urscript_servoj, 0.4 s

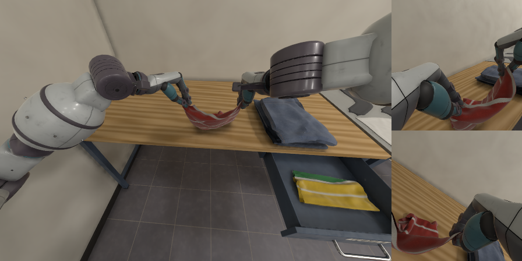R joints -23 130 58 134 47 -68 96, 672 -134 1050, 28 0 -96, 96 1 28, 0, tips 19 53 153, 32 63 155, 7 62 153. L joints 77 52 -35 129 59 -60 45, 668 83 1047, 16 -48 -86, -87 33 -35, 0, tips 19 -52 154, 29 -64 155, 5 -64 155. Torso joints 377. Base. Head 5 45. Camera 235 7 1329, 70 6 -71, 9 -100 0
servoj([-0.3953, 2.2714, 1.0043, 2.3473, 0.8252, -1.1923, 1.6762]) # right
rq_move(255) # right
set_thumb([0.019, 0.053, 0.153]) # right
set_index([0.032, 0.063, 0.155]) # right
set_middle([0.007, 0.062, 0.153]) # right
servoj([1.3497, 0.9042, -0.6158, 2.2584, 1.0285, -1.0550, 0.7891]) # left
rq_move(255) # left
set_thumb([0.019, -0.052, 0.154]) # left
set_index([0.029, -0.064, 0.155]) # left
set_middle([0.005, -0.064, 0.155]) # left
set_torso([0.377])
set_base([0.000, 0.000, 0.0000])
set_head([0.0875, 0.7854])

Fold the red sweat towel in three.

servoj([-0.3703, 2.2697, 1.0110, 2.3399, 0.8788, -1.1869, 1.6475]) # right
set_thumb([0.025, 0.083, 0.140]) # right
set_index([0.028, 0.041, 0.145]) # right
set_middle([0.007, 0.055, 0.150]) # right
servoj([1.3524, 0.9003, -0.5988, 2.2656, 1.0294, -1.0700, 0.8391]) # left
set_thumb([0.025, -0.084, 0.140]) # left
set_index([0.029, -0.043, 0.146]) # left
set_middle([0.006, -0.054, 0.150]) # left
set_base([0.000, 0.000, -0.0002])
